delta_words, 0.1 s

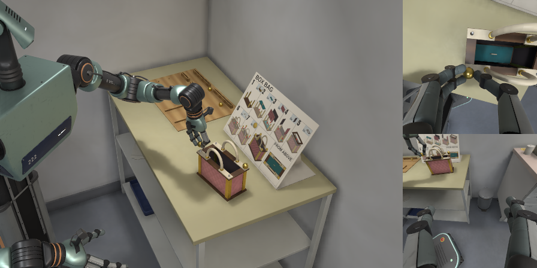R -242 1035 776, 73 50 46, 53 0 -85, 126, tips 0 -75 146, 12 74 147, -12 74 147. L 8 1086 1314, 14 98 11, 64 0 -77, 12, tips 0 15 145, 12 -15 146, -12 -14 146. Base. Camera 1251, 1 62 78, 100 -1 0

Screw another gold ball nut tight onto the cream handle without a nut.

R right 0 tipaway 0i500500500m500500500 L down 1 tipaway 0 close 12t500494498i500504498m500506498 B500500500
